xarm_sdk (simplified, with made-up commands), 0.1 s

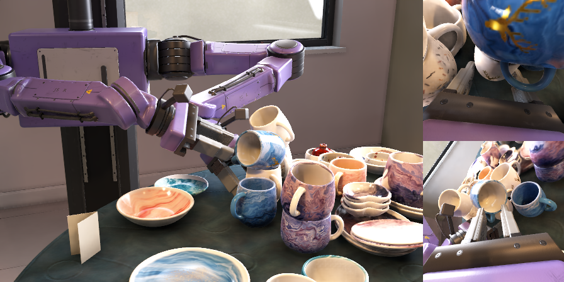R 496 333 132, -11 89 -44, 89 -11 -44, 30. L 458 395 23, 55 54 -64, 72 -69 3, 70. Camera 1350 237 414, -95 8 -30, 8 100 0
right.set_servo_cartesian([495.9, 333.1, 131.9, -135.1, -51.2, 45.0])
right.set_gripper_position(271)
left.set_servo_cartesian([458.3, 394.6, 23.3, 176.9, -49.9, 48.6])
left.set_gripper_position(634)

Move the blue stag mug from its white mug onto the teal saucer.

right.set_servo_cartesian([501.8, 329.0, 128.4, -134.0, -44.1, 36.1])
left.set_servo_cartesian([458.1, 394.4, 24.1, 176.7, -50.1, 48.8])
left.set_gripper_position(622)
